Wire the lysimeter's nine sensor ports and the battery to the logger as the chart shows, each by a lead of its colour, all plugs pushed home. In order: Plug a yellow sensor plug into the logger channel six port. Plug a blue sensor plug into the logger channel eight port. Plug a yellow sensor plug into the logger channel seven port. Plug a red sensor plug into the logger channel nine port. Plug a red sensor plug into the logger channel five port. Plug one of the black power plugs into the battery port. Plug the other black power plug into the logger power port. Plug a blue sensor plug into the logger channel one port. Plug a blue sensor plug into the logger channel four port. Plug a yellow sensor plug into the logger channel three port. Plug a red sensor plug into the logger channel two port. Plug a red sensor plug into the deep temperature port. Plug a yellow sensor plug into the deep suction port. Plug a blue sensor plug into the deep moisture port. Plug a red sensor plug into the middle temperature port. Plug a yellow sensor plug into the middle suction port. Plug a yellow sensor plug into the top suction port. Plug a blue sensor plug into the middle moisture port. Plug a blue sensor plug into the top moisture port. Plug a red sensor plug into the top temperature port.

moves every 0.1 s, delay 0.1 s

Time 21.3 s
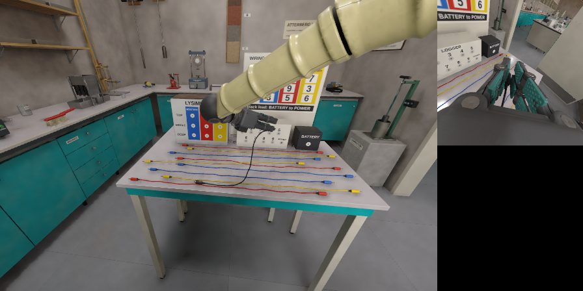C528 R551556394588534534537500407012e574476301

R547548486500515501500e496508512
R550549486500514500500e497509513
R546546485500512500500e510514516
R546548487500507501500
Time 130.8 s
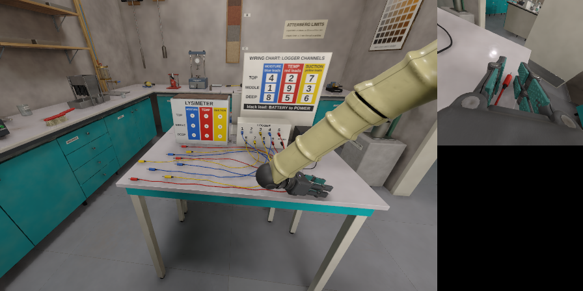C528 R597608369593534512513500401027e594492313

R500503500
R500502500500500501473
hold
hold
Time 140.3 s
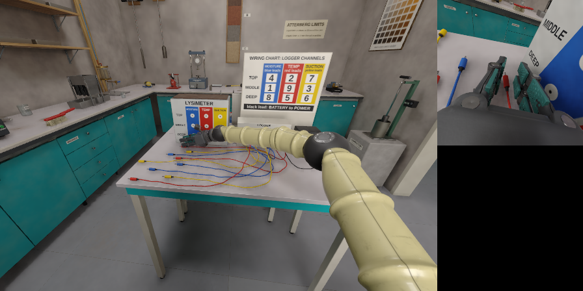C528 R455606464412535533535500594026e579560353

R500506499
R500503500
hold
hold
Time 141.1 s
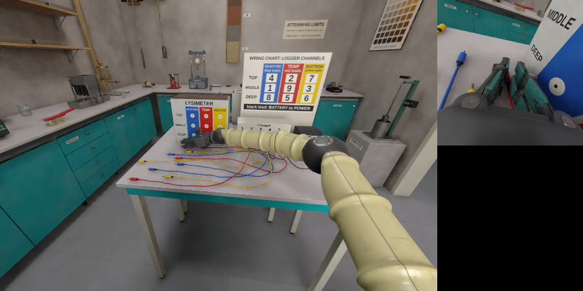C528 R455608464412534533535500594012e579563354

hold
R499501500
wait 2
R500488497500505500500
R501475494500511499500
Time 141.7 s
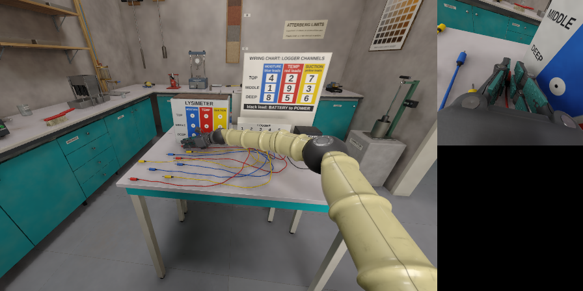C528 R455608464412534534536500593012e579563354

R506469489500519499500
R510473486500527499500
R514482483499531499500
R517488482499532499500
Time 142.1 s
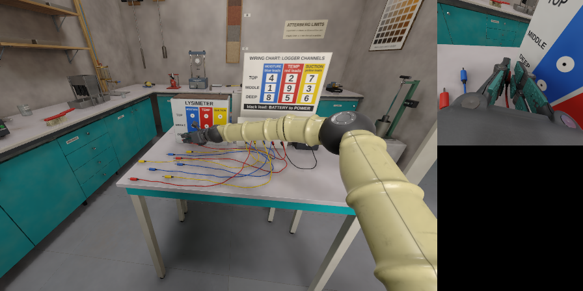C528 R458596459427534559563500577012e583543348

R519491482500532499500
R519492482500533499500
R519492482499533499500e448446475
R519492481499533498500
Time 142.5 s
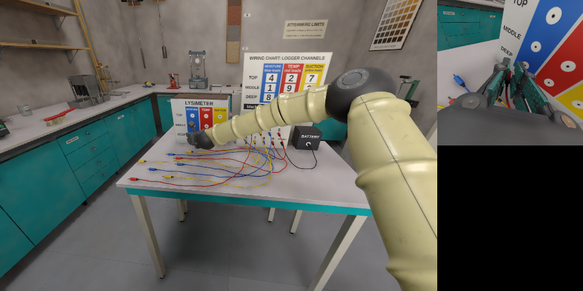C528 R465592451461534586591501541012e574518339

R522494482499533498500
R525498485499532498500
R526506495500526499500
R522512504500518499500
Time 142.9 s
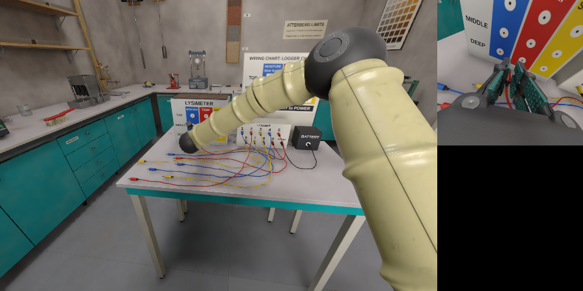C528 R475591444503536593600500497012e555503331

R514513510500510500500
R505509510
R501504506
hold
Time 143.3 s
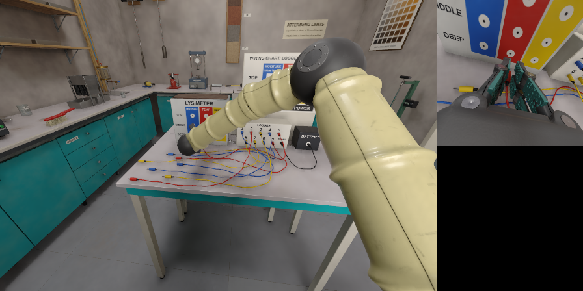C528 R481595447515536592599500484012e550507333

hold
R500500500
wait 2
R502499511
R503499522
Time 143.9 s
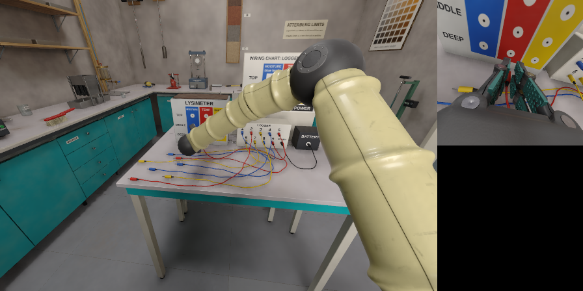C528 R481595448515536592599500484012e550507333

R503499526e496509506
R502499524
R501497519
R502500514
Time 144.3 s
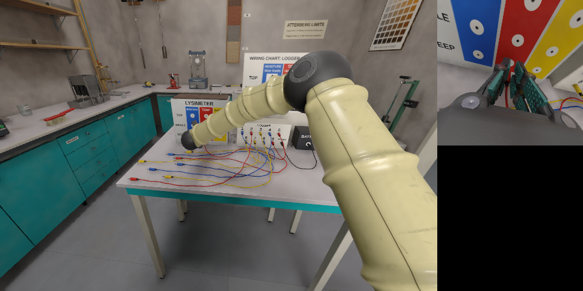C528 R482595459515536592599500484012e549511336

R502500509
R500499506
R500499505
R501500505
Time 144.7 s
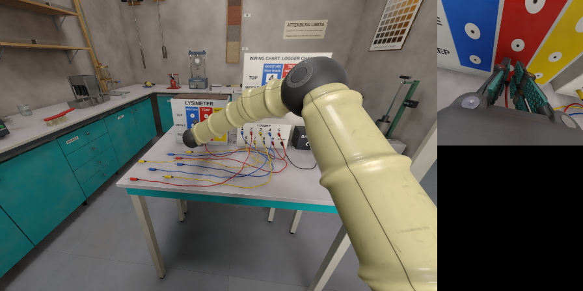C528 R483595463515536592599500484012e549514337

hold
hold
hold
R501500506501499500500
R502500510
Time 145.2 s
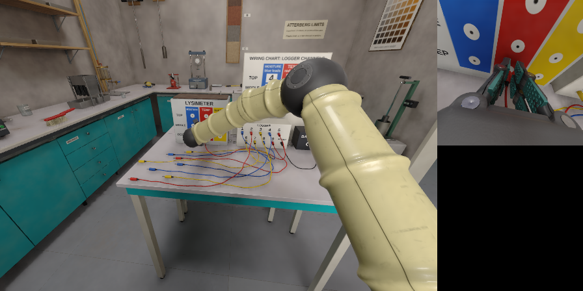C528 R483595464515536592599500484012e549514338

R503500512502499500500
R504500513
R504501512
R503500508
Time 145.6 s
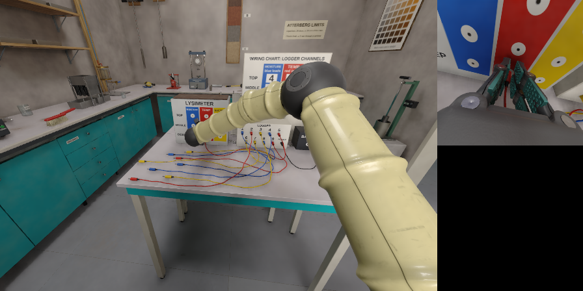C528 R484595467513536592599500486012e549516339

R501500504502501499500
R499499500500502499500
R499499499
hold
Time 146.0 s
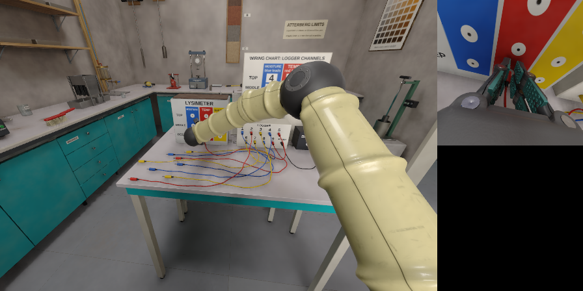C528 R483595466515536592599499485012e549516338

hold
R500499499500500500512
R499499499
R499500499
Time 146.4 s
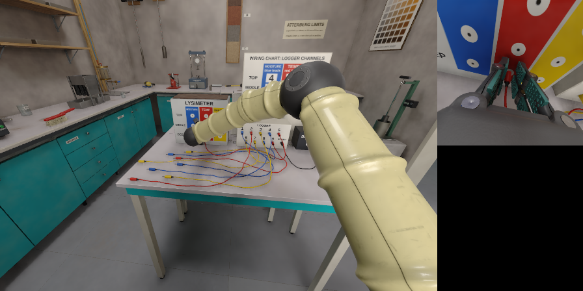C528 R483595466514536592599500485024e549516338

hold
R499494495500498500500
R498482487500495500500
R498476481500487501503
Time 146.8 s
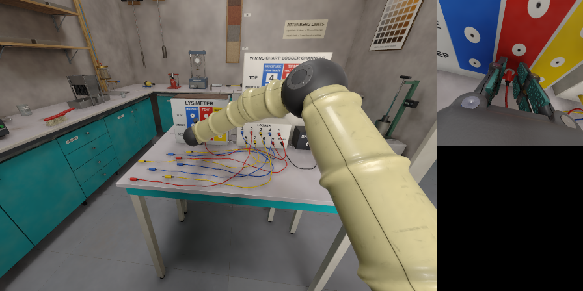C528 R483593464512536592599500487024e549515338

R494481480500475501500
R489490483500468501505
R483495486500465501500
R479498489500464500503
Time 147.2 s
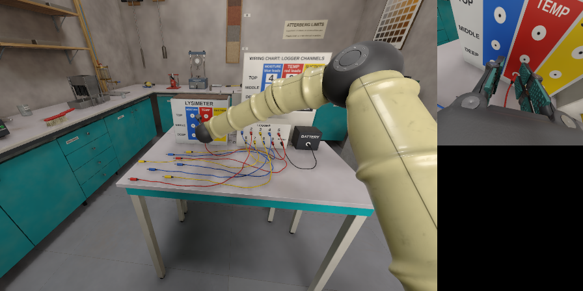C528 R479586457478535591597500523031e566508333

R480500490500464500500
R482504490500464501504
R483508489500464501500
R485512490500464501500
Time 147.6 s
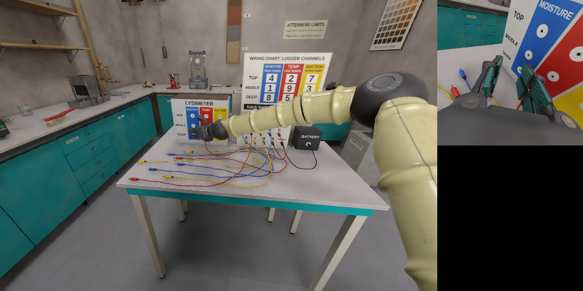C528 R470586452436535569573500568039e588520337

R488516491500464501500
R492520492500467501500
R494522493500473502500
R493519495500481501503e494539513
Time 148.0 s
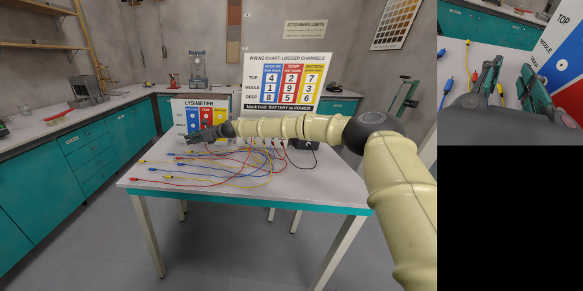C528 R466593448412535531533500594039e596542344

R493515499500491501503e493525509
R495510502500498501503
R497504501
R498501500500500500500
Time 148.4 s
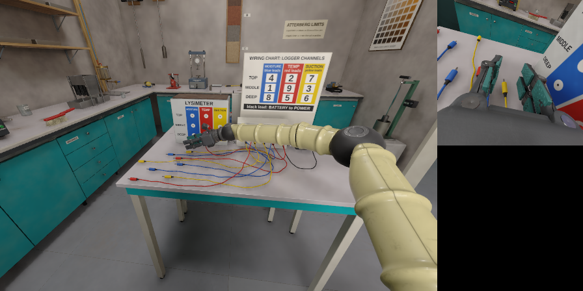C528 R464599448408534520521500598042e594553348

hold
hold
R499500500
hold
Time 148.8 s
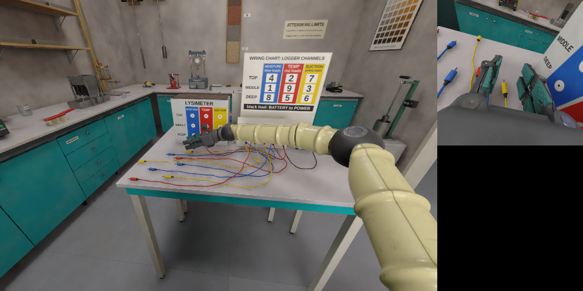C528 R463599448408534520521500598042e593553348

R501506500500501500486
R502515500500502500500
R502520501500503500500
R500519500
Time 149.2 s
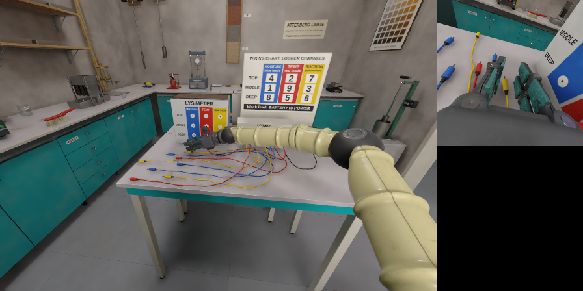C528 R464603448409534522523500597027e594555349

R500513500500502500500
R500508500
R500504500
hold
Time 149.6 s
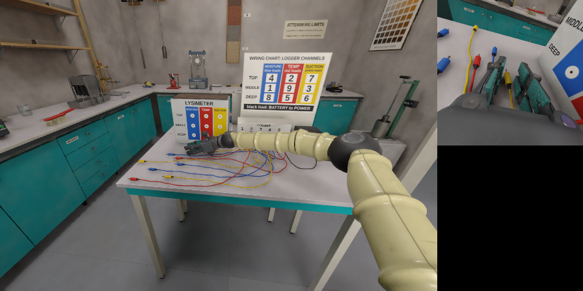C528 R464608448409534524526500597028e595558349

R500502500
R500502500500500500490
R500502500500500500490
R500502500499500499490
R500502500499500499491
